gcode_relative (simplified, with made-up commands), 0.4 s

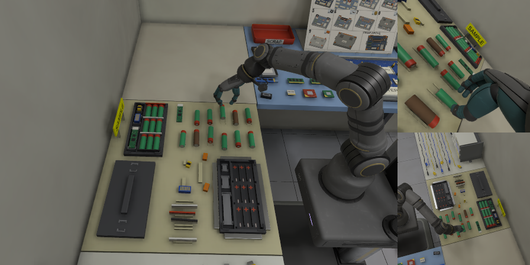R 440 -256 857, 0 0 -100, 100 1 0, 24, tips 13 22 104, 20 59 105, 5 59 105. Base. Camera 566 480 1558, -3 -64 -76, -100 0 4

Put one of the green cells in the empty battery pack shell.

G91 G1 X0.3 Y-0.2 Z-5.0 A0.0 B0.0 C0.0 S30.0
